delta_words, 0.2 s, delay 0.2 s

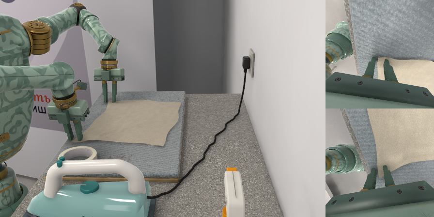R -289 484 1022, 5 98 20, 98 -1 -20, 21. L -225 484 1348, -3 98 -21, 98 -1 -19, 24. Camera 527, -1 37 93, 100 4 0

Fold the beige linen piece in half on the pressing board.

R left 4 down 2 away 1 tipleft 1 close 15 L left 3 down 2 near 1 tipleft 1 close 19
